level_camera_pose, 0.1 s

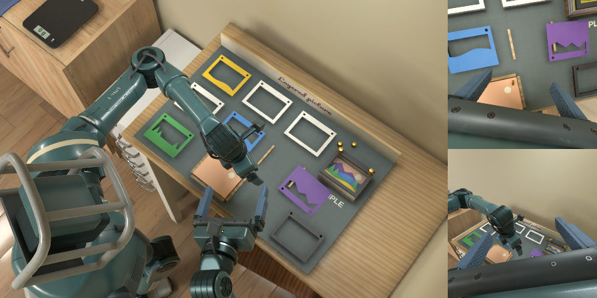R -34 1091 375, 22 26 94, 93 -34 -12, 110. L -9 1369 550, 27 96 11, 44 -2 -90, 102. Base. Camera 2379, -5 92 40, 100 5 0
R491773344522526594593466488110 L498842388527596511544498410102 B500500500

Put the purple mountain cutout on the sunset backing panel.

L500843387523596515558499419102
